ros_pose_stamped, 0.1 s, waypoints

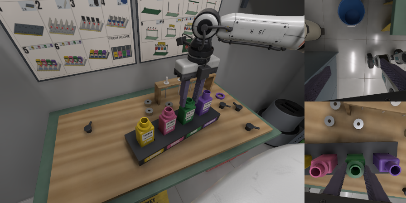R 400 -367 158, -1 0 -100, -18 -98 0, 43. L 250 360 98, 0 0 -100, 0 -100 0, 128. Base. Head -32 42. Camera 141 -44 507, 63 -40 -67, -53 -85 0
right_pose: {position: {x: 0.4003, y: -0.3668, z: 0.1581}, orientation: {x: 0.996, y: -0.089, z: -0.003, w: 0.001}}
right_gripper: {position: 0.0430}
left_pose: {position: {x: 0.2497, y: 0.3597, z: 0.0982}, orientation: {x: 1.000, y: 0.000, z: 0.000, w: 0.000}}
left_gripper: {position: 0.1280}
base: {forward: 0.0000, left: 0.0000, turn_left: 0.000}
head: {pan: -0.559, tilt: 0.729}

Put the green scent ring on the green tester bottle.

right_pose: {position: {x: 0.4004, y: -0.3667, z: 0.1550}, orientation: {x: 0.996, y: -0.089, z: 0.001, w: -0.001}}
right_gripper: {position: 0.0298}
left_pose: {position: {x: 0.2499, y: 0.3594, z: 0.0977}, orientation: {x: 1.000, y: 0.000, z: 0.000, w: 0.000}}
base: {forward: -0.0002, left: 0.0000, turn_left: 0.000}
head: {pan: -0.555, tilt: 0.726}
